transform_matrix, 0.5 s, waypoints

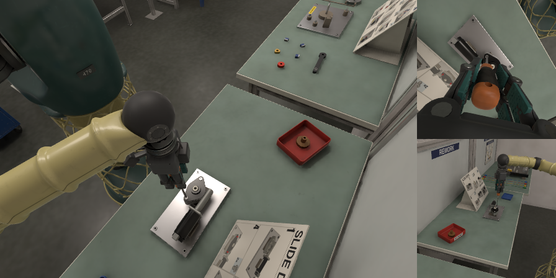R 698 -41 220, 1 0 -100, -68 73 -1, 30. Camera 960 -134 746, -44 36 -83, 71 70 -8
matrix: -0.733 -0.681 0.005 0.698 -0.681 0.733 -0.003 -0.041 -0.002 -0.006 -1.000 0.220; gripper: 0.030

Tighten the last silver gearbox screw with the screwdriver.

matrix: -0.945 -0.328 0.002 0.698 -0.328 0.945 -0.006 -0.040 0.000 -0.007 -1.000 0.213; gripper: 0.021
